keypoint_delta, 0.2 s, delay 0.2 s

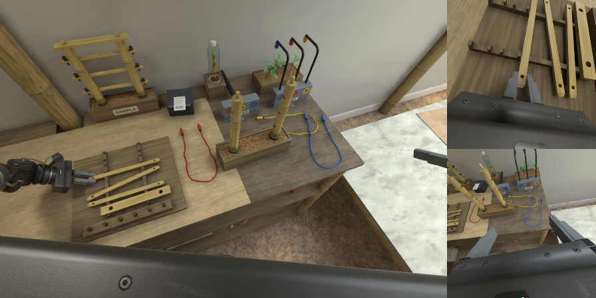R 481 397 266, -32 61 72, 92 0 40, 110. L -513 768 356, 66 72 22, 32 0 -95, 16. Base. Head 5 57. Camera 795, 0 84 54, 100 0 0

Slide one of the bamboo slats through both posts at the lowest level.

R500500500 L500485501495501515505501486 B500500500
